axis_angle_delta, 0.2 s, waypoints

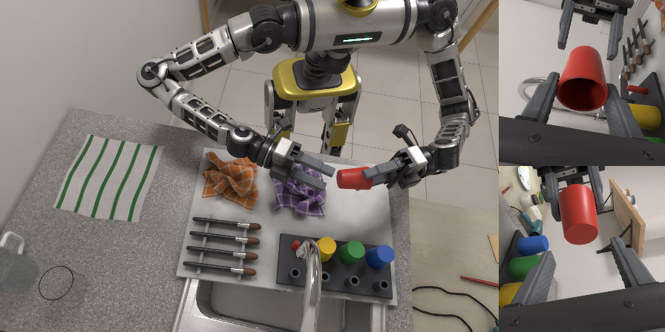R 430 -148 369, 58 82 0, 0 0 100, 64. L 447 -62 371, 17 -99 0, 0 0 -100, 51. Base. Camera 702 -379 1011, -45 10 -89, 16 99 3

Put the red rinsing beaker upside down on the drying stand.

right position: 0.2 2.1 0.0; rotation: 0.35 -0.74 0.57 0.1
left position: 0.0 0.0 0.0; rotation: 0.86 0.30 -0.40 0.2; gripper: 4.9
base: 0.0 0.0 0.0
